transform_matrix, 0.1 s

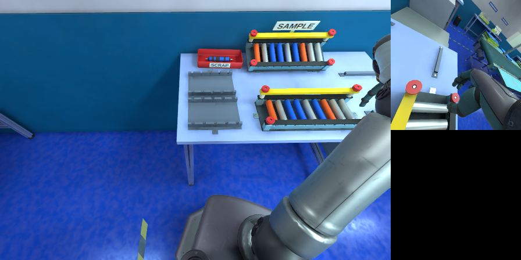R 605 -282 95, 0 0 -100, 2 -100 0, 41, tips 15 19 125, 24 75 125, 6 75 125, -10 41 66, -21 39 59. Base. Camera 7 177 573, 50 18 -85, 34 -94 0
matrix: 1.000 0.018 -0.001 0.605 0.018 -1.000 -0.002 -0.282 -0.001 0.002 -1.000 0.095; gripper: 0.041; thumb: 0.015 0.019 0.125; index: 0.024 0.075 0.125; middle: 0.006 0.075 0.125; ring: -0.010 0.041 0.066; little: -0.021 0.039 0.059
base: 0.000 0.000 0.000

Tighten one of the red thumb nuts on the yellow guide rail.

matrix: 0.973 0.231 0.002 0.626 0.231 -0.973 0.000 -0.273 0.002 0.001 -1.000 0.105; gripper: 0.042; thumb: 0.016 0.018 0.125
